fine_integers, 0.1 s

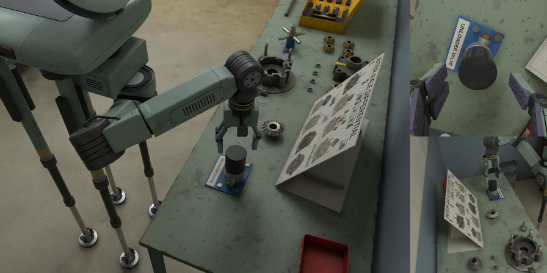R 583 -66 147, 1 0 -100, 93 37 1, 80. Camera 747 -686 865, -26 63 -73, 92 39 0
58258,-6601,14667,17608,25962,46,7994

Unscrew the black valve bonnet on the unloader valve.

58300,-6700,11767,22138,22218,32,7997
